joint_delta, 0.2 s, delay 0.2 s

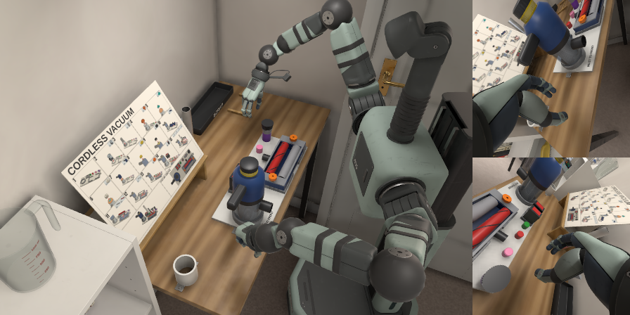R joints 160 23 -40 111 -41 -34 -71, 417 -362 174, 0 -2 -100, 63 77 -1, 42, tips 13 13 104, 20 67 105, 5 68 104, -8 34 55. L joints 144 51 33 120 27 -18 -79, 446 181 142, -1 1 -100, -51 86 1, 42, tips 12 -12 104, 19 -66 105, 5 -66 105, -9 -34 56. Torso joints 613. Base. Camera 489 776 1092, -1 -70 -71, -100 1 0

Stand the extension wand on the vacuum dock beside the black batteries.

R522436580465566556727503t500498500i500501500m500500501r500500500 L500500500500500499500499t500500500i500499500m500501500r500500499 B500500500
